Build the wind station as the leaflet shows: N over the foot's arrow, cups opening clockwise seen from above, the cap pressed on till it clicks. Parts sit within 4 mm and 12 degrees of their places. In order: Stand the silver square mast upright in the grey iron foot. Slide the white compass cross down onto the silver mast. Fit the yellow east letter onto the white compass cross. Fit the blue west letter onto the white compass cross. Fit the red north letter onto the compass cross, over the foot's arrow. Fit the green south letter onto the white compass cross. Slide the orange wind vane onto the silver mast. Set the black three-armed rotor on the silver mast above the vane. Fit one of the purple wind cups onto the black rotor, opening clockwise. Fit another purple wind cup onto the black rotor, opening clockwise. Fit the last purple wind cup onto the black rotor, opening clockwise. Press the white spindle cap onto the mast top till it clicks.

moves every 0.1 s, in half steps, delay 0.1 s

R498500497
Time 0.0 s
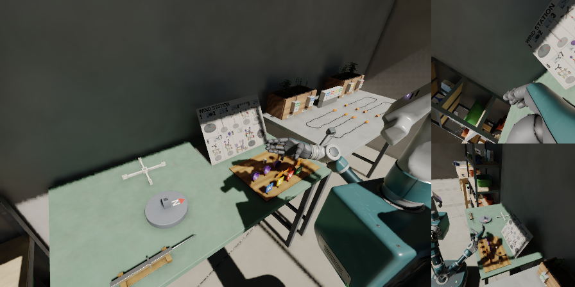C534 R564611404426482435435497576096t515488623i521606624m504606625r487607622l472604602e669666372

R499486498
R499468498
R499446498
R498430497
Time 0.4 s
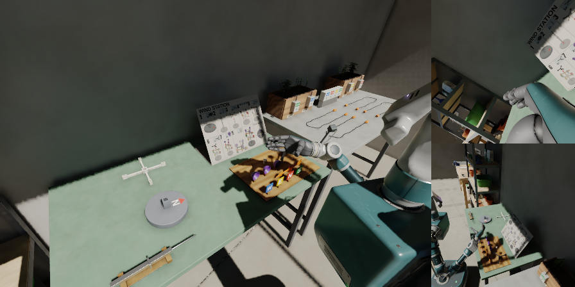C534 R564605404426482435435497576096t515488623i521606624m504606625r487607622l472604602e670663376

R496416498
R497406499
R499402498
R499406498
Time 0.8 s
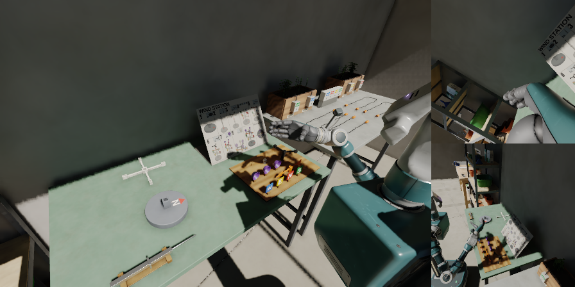C534 R564589404426482435434497575096t515488623i521606624m504606625r487607622l472604602e669656385

R498416497
R499428498
R499440498
R498448497
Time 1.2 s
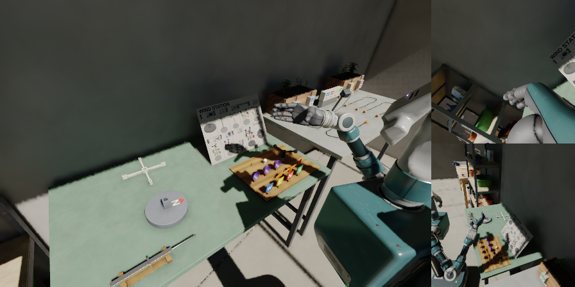C534 R564570404426482435434497575096t515488623i521606624m504606625r487607622l472604602e667643398

R498466497
R498484497
hold
hold
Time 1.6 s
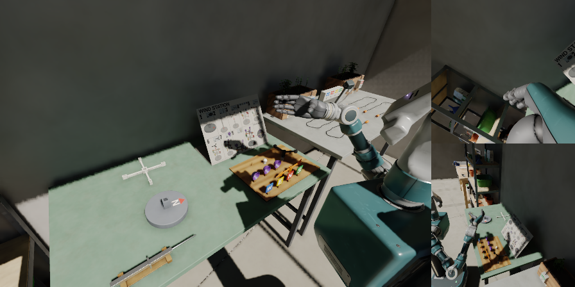C534 R564566404426482435434497575096t515488623i521606624m504606625r487607622l472604602e667640400

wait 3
R495500496
hold
R497500495
hold
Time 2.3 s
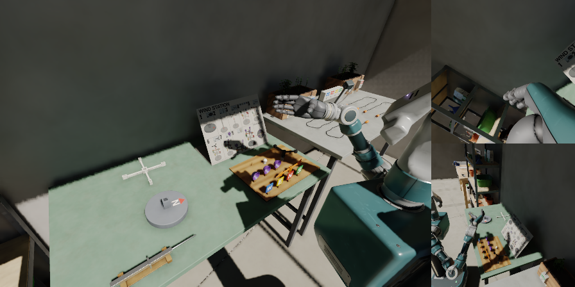C534 R564566404426482435434497575096t515488623i521606624m504606625r487607622l472604602e666640400

hold
hold
B501501505
B502502514
B503503524
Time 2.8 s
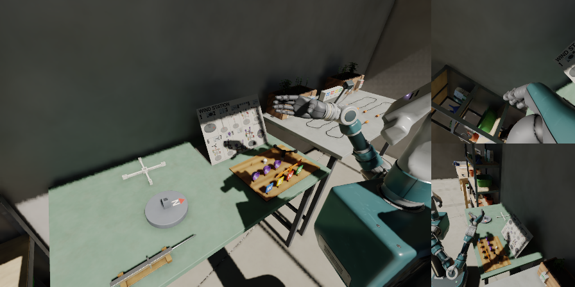C534 R563566403427482434434497575096t515488623i521606624m504606625r487607622l472604602e666640400

B504504533
B505506541
B506507549
B507508557
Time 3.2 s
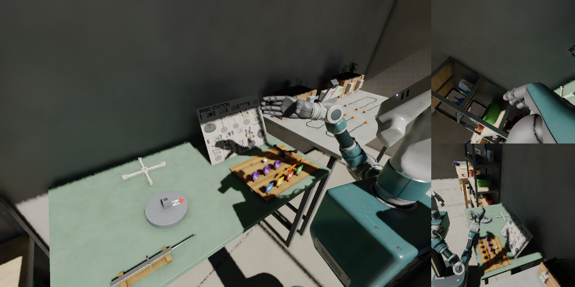C534 R551566401434482427426497568096t515488623i521606624m504606625r487607622l472604602e655640407

B508509564
B509510569
B510510574
B510511578
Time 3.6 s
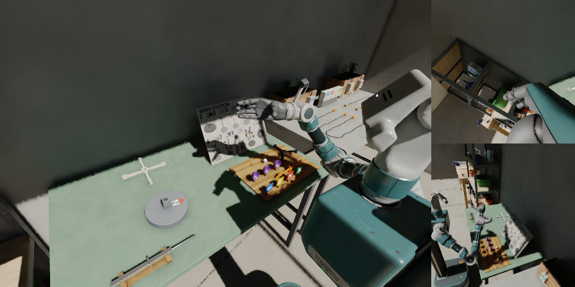C534 R526566390451482415413497550096t515488623i521606624m504606625r487607622l472604602e624640420

B510511581
B510512583
B510512584
B510512584
